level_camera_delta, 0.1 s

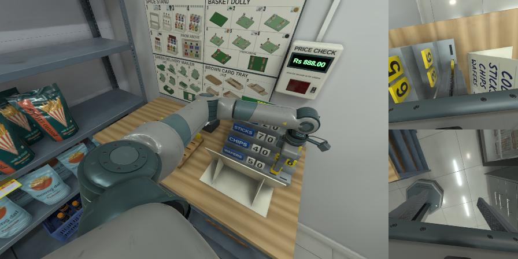R 550 290 -197, 0 100 0, 54 0 -84, 128. L 361 559 394, 0 100 0, -55 0 -84, 5. Base. Head 57 41. Camera 640, 0 65 76, 100 0 0

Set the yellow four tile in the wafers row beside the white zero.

R500500500500500500500 L499506500500500500495 B500500500
